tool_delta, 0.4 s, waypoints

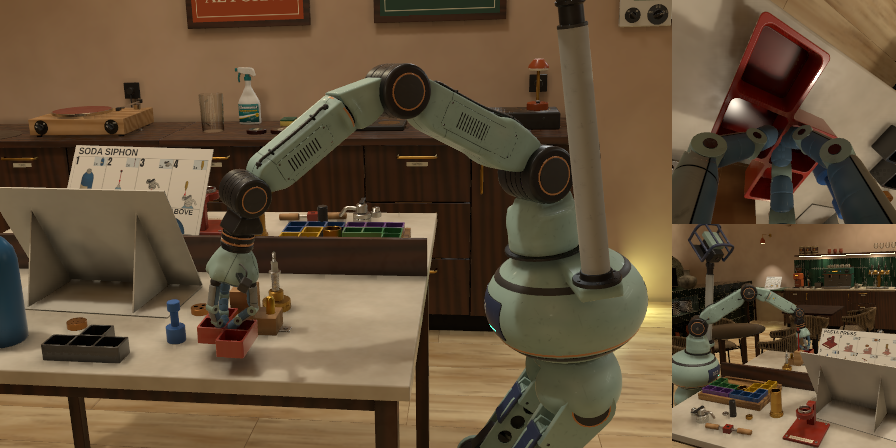R -227 579 1403, -22 98 2, -96 -22 17, 0, tips 0 -14 145, 5 0 146, -4 0 146. Base. Camera 1493, -1 27 96, 100 4 0

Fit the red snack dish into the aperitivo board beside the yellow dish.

R515534363481517500526t500520488i470486474m531485473 B500500500
